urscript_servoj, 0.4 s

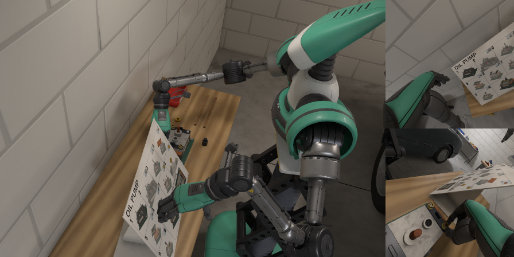R joints 52 23 -53 71 85 -79 -70, 493 -46 87, 1 0 -100, -21 98 0, 0, tips 12 37 123, 17 55 124, 7 44 65, -10 41 58, -21 40 53. L joints 2 57 41 118 66 -101 4, 374 466 342, 0 0 -100, -100 0 0, 96, tips 15 12 123, 21 -106 124, 4 -106 125, -13 -107 122, -28 -104 102. Torso joints 369. Base. Camera 390 1023 1132, 0 -74 -67, -99 -9 11
servoj([0.9127, 0.3975, -0.9271, 1.2310, 1.4748, -1.3858, -1.2215]) # right
rq_move(255) # right
set_thumb([0.012, 0.037, 0.123]) # right
set_index([0.017, 0.055, 0.124]) # right
set_middle([0.007, 0.044, 0.065]) # right
set_ring([-0.010, 0.041, 0.058]) # right
set_little([-0.021, 0.040, 0.053]) # right
servoj([0.0301, 0.9891, 0.7170, 2.0540, 1.1558, -1.7671, 0.0688]) # left
rq_move(0) # left
set_thumb([0.015, 0.012, 0.123]) # left
set_index([0.021, -0.106, 0.124]) # left
set_middle([0.004, -0.106, 0.125]) # left
set_ring([-0.013, -0.107, 0.122]) # left
set_little([-0.028, -0.104, 0.102]) # left
set_torso([0.369])
set_base([0.000, 0.000, 0.0000])

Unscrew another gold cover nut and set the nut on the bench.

servoj([1.0753, 0.1940, -1.0136, 0.8522, 1.5320, -1.7015, -1.8086]) # right
set_index([0.016, 0.055, 0.124]) # right
set_middle([0.007, 0.043, 0.065]) # right
servoj([0.0308, 0.9898, 0.7174, 2.0603, 1.1568, -1.7702, 0.0740]) # left
set_base([0.000, 0.000, -0.0004])
